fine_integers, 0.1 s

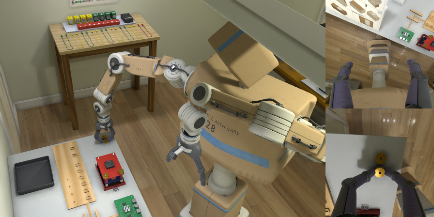R 126 -644 836, -1 0 -100, -91 41 0, 19, tips 0 -18 145, 0 18 146. L 283 -21 1233, 0 0 -100, 0 -100 0, 126, tips 0 75 146, 0 -74 147. Base. Camera 925 390 2095, -60 -50 -62, -66 75 5
12551,-64434,83646,17057,-26298,-18,1950,0,-1781,14521,0,1829,14629,28347,-2070,123282,-31393,3,37,12610,0,7455,14602,0,-7401,14657,0,0,0

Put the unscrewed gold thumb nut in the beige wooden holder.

12554,-64423,83617,17067,-26286,-24,589,0,-1737,14475,0,1680,14580,28364,-2075,123278,-31396,4,21,12610,0,7455,14602,0,-7401,14657,-3,1,0
